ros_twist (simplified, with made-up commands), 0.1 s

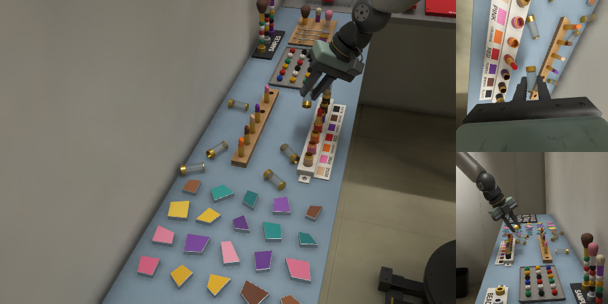R 622 96 113, 47 7 -88, 79 41 46, 20. Base. Camera 500 1000 689, 26 -72 -64, -95 -32 -3

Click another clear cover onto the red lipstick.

twist: {linear: {x: -0.049, y: 0.019, z: 0.042}, angular: {x: -1.11, y: -0.52, z: 0.46}}
gripper: {position: 0.000}
cmd_vel: {linear: {x: 0.000, y: 0.000}, angular: {z: 0.00}}
